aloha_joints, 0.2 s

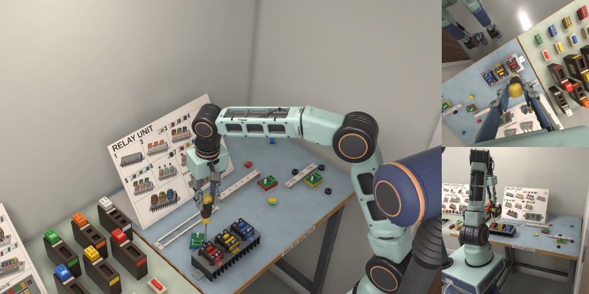R joints -10 24 23 83 -10 75 -138, 494 224 270, 1 -1 -100, 14 99 -1, 31. Torso joints 366. Base. Camera -337 883 1382, 58 -49 -65, -62 -78 4
[-0.168, 0.413, 0.401, 1.452, -0.181, 1.308, -2.410, 0.22, 0.366, 0.000, 0.000, 0.000]

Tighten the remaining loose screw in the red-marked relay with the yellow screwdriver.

[-0.216, 0.407, 0.333, 1.459, -0.152, 1.304, -2.048, 0.16, 0.365, 0.000, 0.000, 0.000]
